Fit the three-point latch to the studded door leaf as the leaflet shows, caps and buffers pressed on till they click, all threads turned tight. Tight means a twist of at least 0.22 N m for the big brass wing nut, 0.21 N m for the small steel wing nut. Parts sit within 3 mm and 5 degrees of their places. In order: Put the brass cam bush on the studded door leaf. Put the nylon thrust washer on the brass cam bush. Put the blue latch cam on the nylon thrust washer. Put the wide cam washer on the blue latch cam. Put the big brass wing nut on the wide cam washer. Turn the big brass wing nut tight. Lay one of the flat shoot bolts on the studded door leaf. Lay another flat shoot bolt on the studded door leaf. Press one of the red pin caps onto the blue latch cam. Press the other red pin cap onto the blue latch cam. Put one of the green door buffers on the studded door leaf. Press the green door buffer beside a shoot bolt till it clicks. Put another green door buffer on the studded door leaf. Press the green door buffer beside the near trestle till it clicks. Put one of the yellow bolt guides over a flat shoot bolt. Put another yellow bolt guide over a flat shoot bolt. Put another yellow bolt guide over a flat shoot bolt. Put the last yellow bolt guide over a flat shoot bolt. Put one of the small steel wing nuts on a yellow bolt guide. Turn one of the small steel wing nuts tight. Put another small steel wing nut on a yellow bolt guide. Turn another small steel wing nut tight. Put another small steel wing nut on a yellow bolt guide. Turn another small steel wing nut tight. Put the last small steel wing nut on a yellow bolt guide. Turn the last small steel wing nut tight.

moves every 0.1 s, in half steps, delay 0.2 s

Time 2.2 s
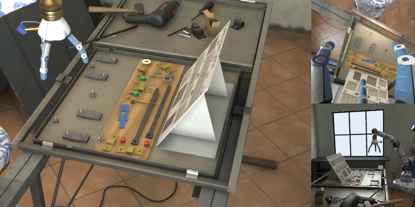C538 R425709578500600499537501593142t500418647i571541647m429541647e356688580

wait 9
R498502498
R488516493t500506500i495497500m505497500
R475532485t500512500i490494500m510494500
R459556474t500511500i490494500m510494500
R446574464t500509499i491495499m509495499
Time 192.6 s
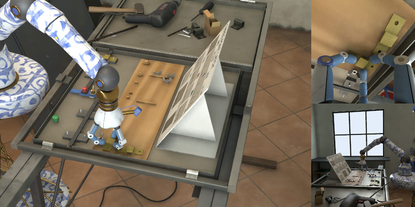C538 R463775562500600500468500405034t500474633i522512632m479513633e403673600

Rt500503500i498499500m502498500
Rt500505500i496498500m504497500
Rm504497500
Rt500504500i496498500m505497500
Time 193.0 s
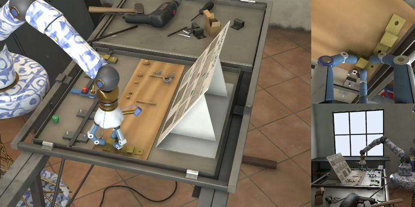C538 R463775562500600500468500405032t500476633i521512632m480512633e403674599

Rt500501500i496498500m501500500
Rt500500499i498499499m503499498
Rt500502498i495498497m505497496
hold
Ri497498498
Rm503498499
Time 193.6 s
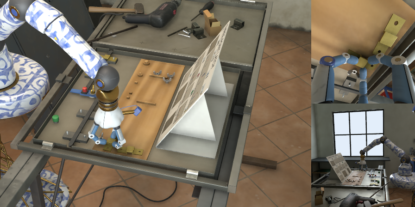C538 R463775562500600500468500405024t500479632i517510632m483510632e403674599

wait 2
R500494502t500501499
R500488502
R500478500t500502499
R500468498i497498498m503498498
R500462500
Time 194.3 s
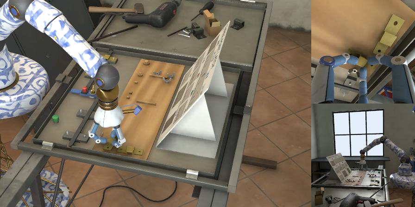C538 R463774562500600500468500405024t500479632i517510632m483509632e402673600

R500462500500504500500i496497498m504498498
R492476502500516500500t500503498i496497497m505497497
R480490505500530502500t500504498i495496497
R466498510500548502500
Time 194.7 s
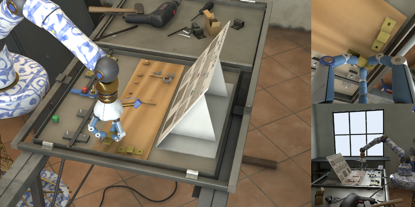C538 R463767562500600500467500406024t500479632i517510632m483509632e401670601

R454500512500566500500
R443500517500584500500t500504497
R435498519500594500500
R433498519502600502500
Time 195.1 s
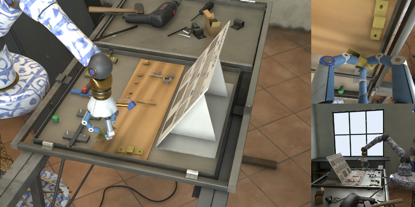C538 R457766564500600499438499421024t500479632i517509632m483509632e398666605

R433498517502598502500e471470529
R439502515500590502500e473474525
R447504514500578500500
R460508512500560500500
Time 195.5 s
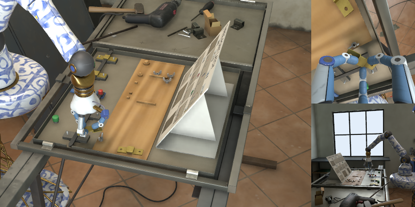C538 R443766568500600500402500479024t500479632i517509632m483509632e393659612

R472512507500542502500
R486510505500522502500
R496504502
Rt500504498i497496498m503497498
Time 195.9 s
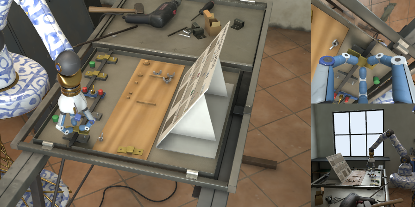C538 R434768570500600500404500527024t500479632i517509632m483509632e390656616

Rt500503498i498497498m502498498
hold
hold
R498502500502500498500
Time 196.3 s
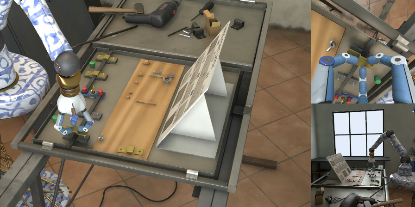C538 R434768570500600500404500528024t500479632i518509632m483509632e390656616

R498506500506498496500
R496508500506498494500
R498508502
R498506502
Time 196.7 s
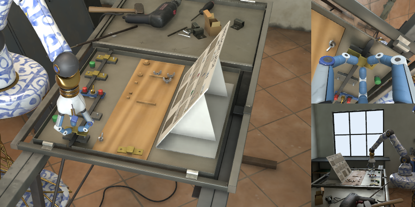C538 R434769571501600502404501527024t500479632i518509631m483509632e390656615

R500506500
R500506500
R500506500
R500508500
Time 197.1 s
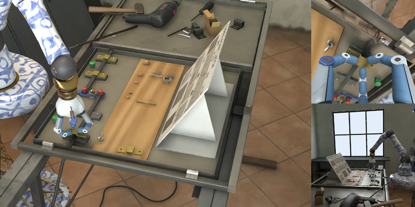C538 R433771571503600503404502527024t500479632i518509631m483509632e389656614

R500508500
R500508500
R500508502
R500508500
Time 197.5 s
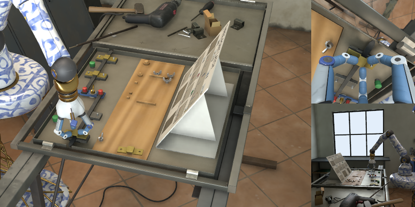C538 R433772571503600503404502527024t500479632i518509631m483509632e390657614

R500504500
hold
Rm502498499
Rm503497499
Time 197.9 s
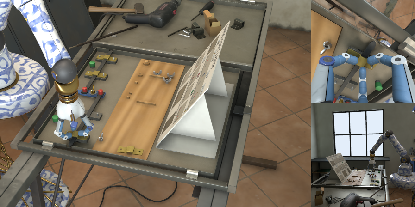C538 R433774571503600503404502527024t500479632i518509631m483509632e391658613

Rt500502499i498499499m502498499
Rt500501500i499500500m501500500
Rt500499500i501500500m499501500
Rt500498500i502501500m498501500
Rt500497500m497502500
Rt500497500i503502500m497502500
Rt500497500m497502500
Ri502503501m497502500
Ri502502501
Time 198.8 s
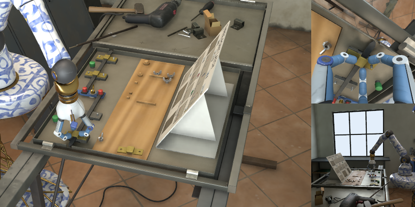C538 R433774571503600503404502527030t500475632i520510631m480511632e391658613

hold
Rt500500501i501501501
Rm500501501
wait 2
R500492500t500498500i502501500m498501500
R500484500498500502500
R500476500496498502500
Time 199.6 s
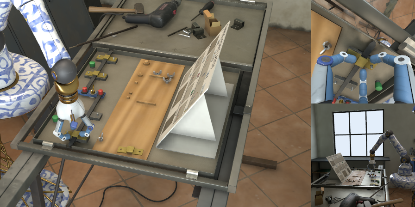C538 R433774571503600503404502527036t500474633i522513633m477513633e391658613

R502472500494498502500
R514470495494496502500
R532474491494496504500
R553486482492496504500
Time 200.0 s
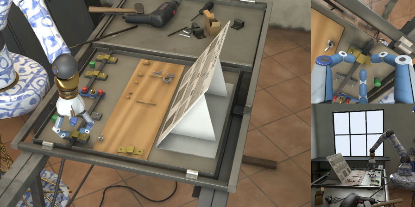C538 R434770571502600500403502526040t500472633i524514633m476514633e389656616

R573496473492496504500
R589498466492496504500
R598500464492496502500
R602500463492496500500e561556475
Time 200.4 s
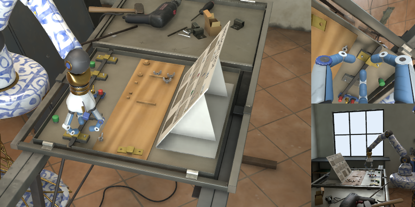C538 R443766567499600495403500523040t500472633i524514633m475514633e395659616

R602502461490496500500e561564473
R594508464492496500500
R581516470492496500500
R561518477494498500500
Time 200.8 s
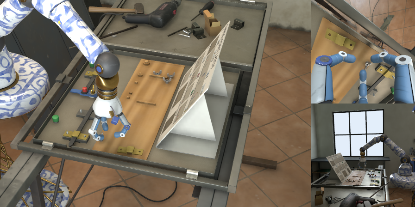C538 R467766558496599489402499520040t500472633i524514633m475514633e412675610

R543516484
R524510491
hold
hold
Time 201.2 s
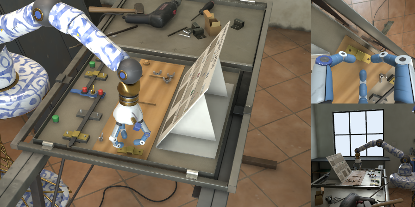C538 R478769554495599487402498519040t500472633i524514633m475514633e418684607

hold
R500500498498500500500
hold
hold
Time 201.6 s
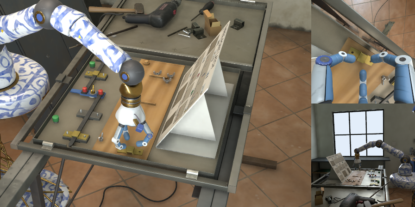C538 R479769553496599486402499519040t500472633i524514633m475514633e418685607

hold
R498506500
R498512500498500498500
R498518498
R498518500
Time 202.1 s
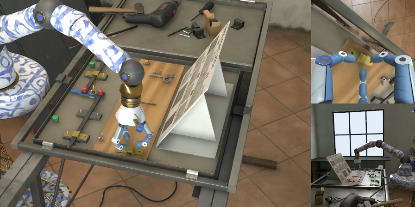C538 R479770553496599486402499519040t500472633i524514633m475514633e419685607

R498518500
R500514500
hold
hold
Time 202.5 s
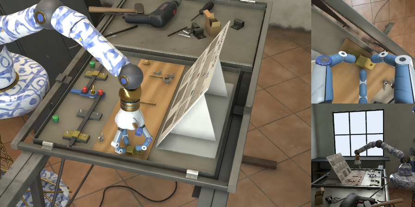C538 R478774553497599485402499519040t500472633i524514633m475514633e419685607

hold
Rt500504500i497499500m503499500
Rt500506500i496498500m505498500
Ri496498500m505497500
Rt500504500i496498500m504497500
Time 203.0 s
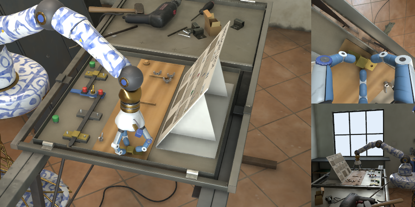C538 R478775553497599485402500519039t500473633i524513633m476514633e419686607

Ri496498500m504497500
Rt500503500i496498500m505497500
R500500500t500503500i496497500m505497500
Rt500499500i499500500m501500500
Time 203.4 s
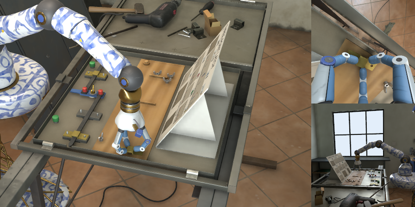C538 R478775553497599485402500519026t500479633i518511633m482510633e419686607

Rt500501498i497498497m503498497
Rt500503497i494496495m506497495
Rt500505497i492496495m508496495
Rt500504498i493496496m506497497
Rt500503499i494497497m505497498
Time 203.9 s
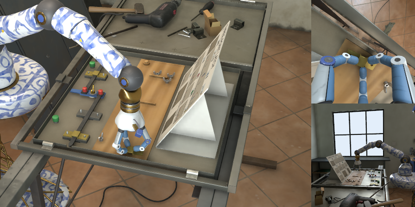C538 R478775553497599485402500519024t500479632i518510633m483509632e419686607

Rm505497497
Ri494497496
hold
R500494500
R500486500502500500500
R500474500504502500500
R496468502504502498500
R487464515506504498500
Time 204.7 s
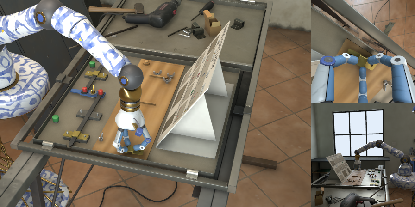C538 R479773553497599486402500519024t500479633i517510633m483509633e419685607

R473466531506504498500
R458478552508504500500
R443492571508504500500
R430498587508504498500t500504498i494496496m506498497
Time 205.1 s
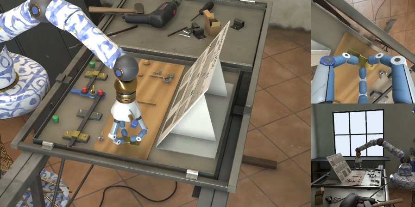C538 R475766557498599489402501522024t500479633i517510632m483509633e415679609

R418500600506504498500t500504497
R415500604506504500500t500505497i492496495m507497496
R417502604508504500500e432442541
R424504596508504500500
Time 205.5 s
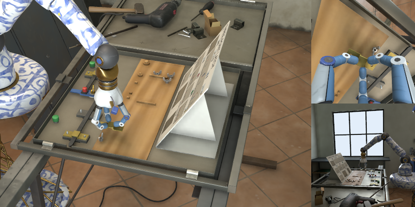C538 R460766576500600494403502524024t500479633i517510632m483509633e405664618

R434504581508502500500
R449510562
R464514544504502502500
R481510523t500504498i494496496m506498497
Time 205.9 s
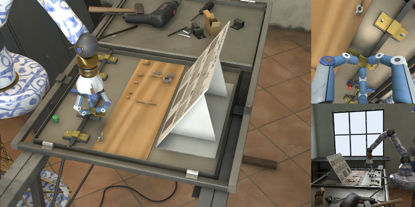C538 R445767595502600498404502526024t500479633i517510632m483509633e391654627

Rt500503498
Ri495496496m505499497
hold
hold
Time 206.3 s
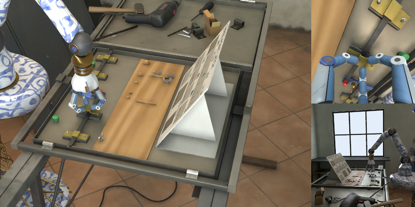C538 R441769599501600499404501527024t500479633i517510632m483509633e389652629

hold
R500500502494500500500
R500502504488500499500
R500502506484500497500e503496532
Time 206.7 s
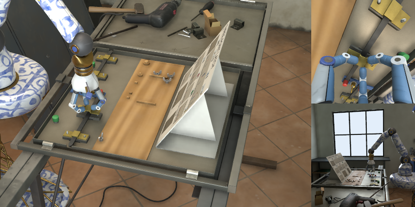C538 R441769599501600499404501527024t500479633i518509632m484509632e389652629

R500502506486500497500
R502502504490500498500e507500528
R500504500i495497497m503498498
R500506500
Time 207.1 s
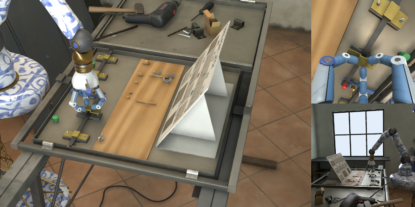C538 R442770600502599489404505527023t500479633i518509632m484509632e389652633

R498508500e508504508
R500508500e511504512
R500508500e510504510
R500506498e508504506
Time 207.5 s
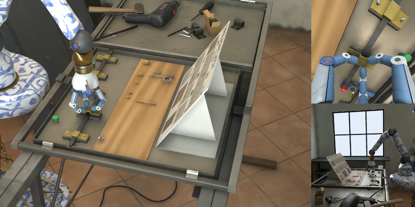C538 R441771600502599488404505527024t500479633i517509632m484509632e391652636

R500508500e508504506
R500508500e510504508
R500508500e510504508
hold
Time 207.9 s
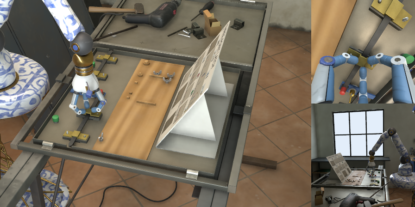C538 R442773600502599488404505527024t500479633i517509632m484509632e393653638

R500500500t500505497i494497497m504497499
R500498500i493496496
hold
hold
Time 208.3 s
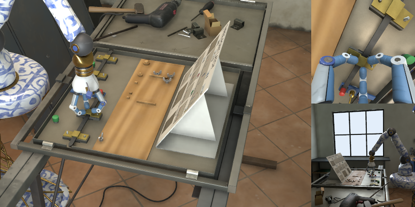C538 R442773600502599489404505527024t500479633i517509632m484509632e393653638

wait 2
Ri494497497m504497498
Rt500502499i497498499m502499499
Rt500499500i501500500m499500500
Ri501501500m499501500
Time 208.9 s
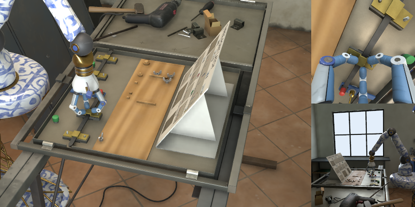C538 R442773600502599488404505527024t500479633i517509632m484509632e393653638

Rt500498500i502501500m498501500
Rt500495500i504503500m495503500
Rt500496500i504503500m495503500
hold
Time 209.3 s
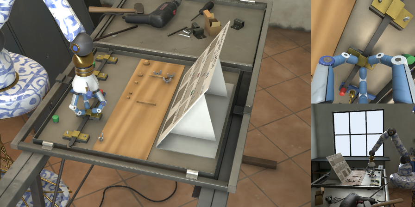C538 R442773600502599488404505527027t500477633i519510632m482510632e393653638

hold
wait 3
R500494500
R500486500
R500476500e489494513
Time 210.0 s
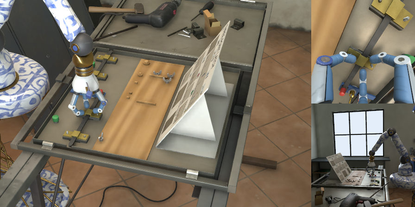C538 R442773600502599488404505527035t500474633i522513632m478512632e393653638

R502470502500498500500
R513472513500488500500
R525478525502474502500
R544488544502454502500
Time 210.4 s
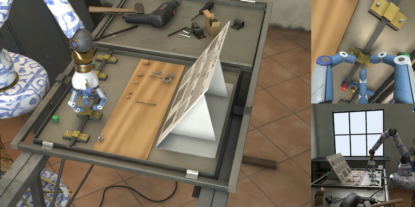C538 R442769600503599488404506526035t500474633i522513632m478512632e391652640

R561496561504438502500
R576500577504422502500
R584500586504412502500
R588500590504408504500
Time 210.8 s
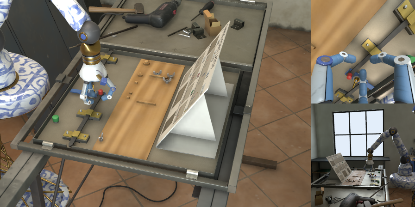C538 R452766610505600492401504490035t500474633i522513632m478512632e393653642

R588500592504408504500
R590500592504408504500
R590500592504408504500
R590500592502408504500
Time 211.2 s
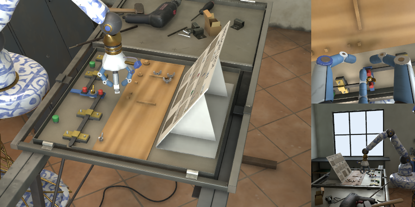C538 R468766627505600496422502438035t500474633i522513632m478512632e400657643

R588500590502410504500
R580504582502416502500
R569508571500428502500
R553512556500444500500
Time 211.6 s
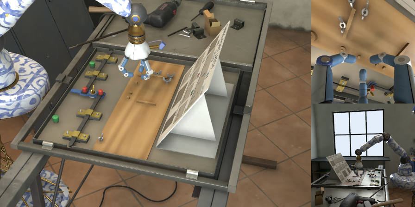C538 R489766648501600500484500401035t500474633i522513632m478512632e416670646

R538514538500462500500
R519510519500480500500
hold
R500500500
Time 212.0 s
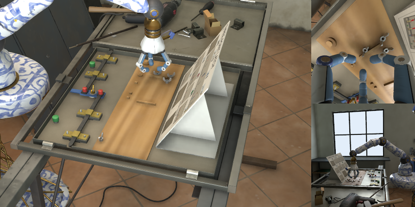C538 R498768657500600500518500402035t500474633i522513632m478512632e423678648

hold
hold
R500500500
hold
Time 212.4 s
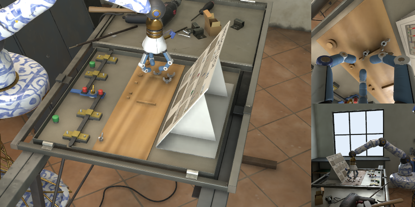C538 R499768658500600500521500402035t500474633i522513632m478512632e423679648

hold
R500506500t500507500i496498501m505498501
R502512500500502500500t500511500i491495501m509495501
R502518498t500505498i494497497m506497497
R502520500t500499499i499499499m502499499
R500518500t500502500i497498500m503498500
